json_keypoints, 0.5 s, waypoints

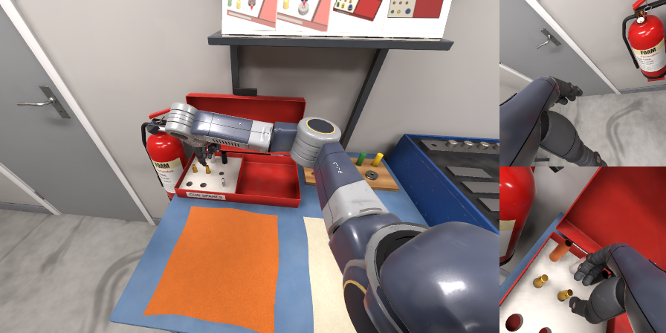R 625 -94 938, 0 0 -100, 86 -51 0, 23, tips 15 28 124, 24 66 125, 7 66 125, -10 41 66, -21 39 60. L 495 321 1177, 0 0 -100, -100 0 0, 96, tips 15 12 123, 21 -106 124, 4 -106 125, -13 -107 122, -28 -104 102. Base. Head -24 42. Camera 111 -33 1353, 68 -30 -67, -41 -91 0
{"right": {"points": [625.2, -93.2, 1058.5, 606.8, -82.7, 938.4, 644.0, -104.5, 938.6], "thumb": [15.1, 27.9, 124.3], "index": [24.1, 65.9, 125.2], "middle": [6.6, 66.3, 125.1], "ring": [-9.9, 40.5, 66.0], "little": [-21.2, 38.8, 59.7]}, "left": {"points": [494.9, 321.1, 1297.3, 436.5, 321.0, 1177.5, 552.5, 321.0, 1177.1], "thumb": [15.0, 12.0, 123.1], "index": [21.1, -105.7, 124.2], "middle": [4.0, -106.2, 125.3], "ring": [-12.5, -106.9, 121.5], "little": [-28.1, -104.4, 102.2]}, "base": [0.0, 0.0, 0.000], "head": [-0.418, 0.735]}

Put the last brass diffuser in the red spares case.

{"right": {"points": [594.4, -131.1, 1096.2, 572.2, -119.0, 976.3, 615.3, -144.1, 976.1], "thumb": [15.1, 24.5, 124.3], "index": [24.1, 68.8, 125.2], "middle": [6.6, 69.2, 125.1], "ring": [-10.0, 40.9, 65.7], "little": [-21.5, 39.7, 58.4]}, "left": {"points": [495.2, 321.4, 1297.1, 436.7, 321.2, 1177.3, 552.7, 321.3, 1176.9]}, "base": [0.2, 0.0, 0.000], "head": [-0.407, 0.741]}
